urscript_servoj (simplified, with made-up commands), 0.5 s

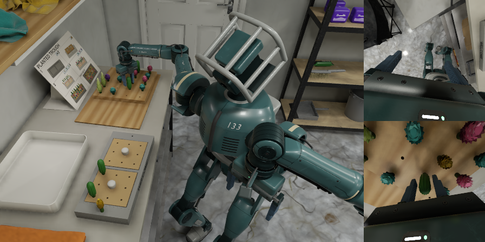R joints 89 133 -92 76 -89 87 -146, 0 -733 81, -1 0 -100, -100 1 1, 40. L joints 138 59 -95 112 -52 113 -120, 320 260 352, 0 0 -100, 0 -100 0, 110. Torso joints 364. Base. Camera 727 416 960, -54 -53 -66, -71 70 2
right: servoj([1.5515, 2.3158, -1.6061, 1.3225, -1.5517, 1.5270, -2.5560])
right: rq_move(162)
left: servoj([2.4101, 1.0315, -1.6563, 1.9470, -0.9034, 1.9797, -2.1017])
left: rq_move(0)
set_torso([0.364])
set_base([0.000, 0.000, 0.0000])

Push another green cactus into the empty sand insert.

right: rq_move(255)
